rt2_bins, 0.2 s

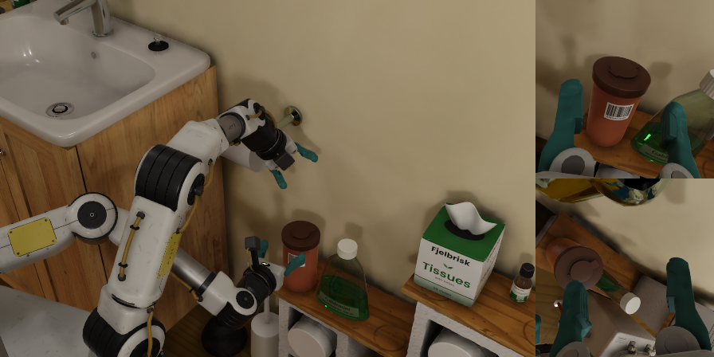R 569 -307 699, 39 -44 -81, 54 -60 59, 72. L 443 -318 571, 98 -13 -12, -13 -99 0, 72. Camera -486 -630 1543, 74 27 -62, 34 -94 -1

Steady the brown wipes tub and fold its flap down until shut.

1 128 128 128 128 128 128 0 128 128 128 128 128 128 0
